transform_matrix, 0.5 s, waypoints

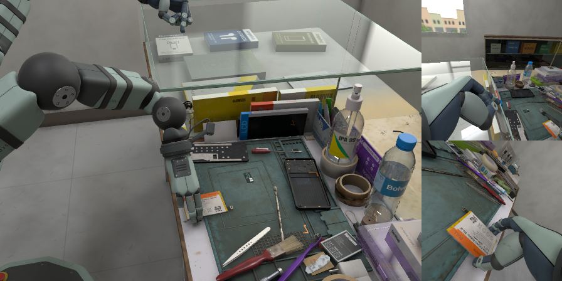R 529 -112 12, 6 -1 -100, 2 -100 1, 57, tips 12 5 105, 20 74 105, 6 75 105, -8 34 51. L 566 194 282, 9 -76 -64, -99 -11 -1, 0, tips 18 -37 67, 15 -40 105, 5 -37 62, -8 -34 56. Camera 447 -674 620, 17 78 -61, 98 -21 0
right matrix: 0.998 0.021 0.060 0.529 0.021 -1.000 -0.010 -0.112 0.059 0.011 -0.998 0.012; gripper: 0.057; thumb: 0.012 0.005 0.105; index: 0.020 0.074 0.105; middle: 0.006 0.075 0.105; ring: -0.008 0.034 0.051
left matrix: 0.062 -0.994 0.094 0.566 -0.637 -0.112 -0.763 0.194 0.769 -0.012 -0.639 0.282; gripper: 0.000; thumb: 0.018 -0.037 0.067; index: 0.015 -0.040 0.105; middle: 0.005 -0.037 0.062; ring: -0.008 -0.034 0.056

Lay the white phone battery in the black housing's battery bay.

right matrix: 0.997 0.048 0.066 0.530 0.049 -0.999 -0.009 -0.112 0.065 0.013 -0.998 0.029; gripper: 0.042; thumb: 0.015 0.039 0.098; index: 0.019 0.055 0.104; middle: 0.005 0.058 0.103; ring: -0.008 0.035 0.047
left matrix: 0.070 -0.993 0.098 0.565 -0.629 -0.121 -0.768 0.186 0.774 -0.008 -0.633 0.278; middle: 0.005 -0.036 0.062
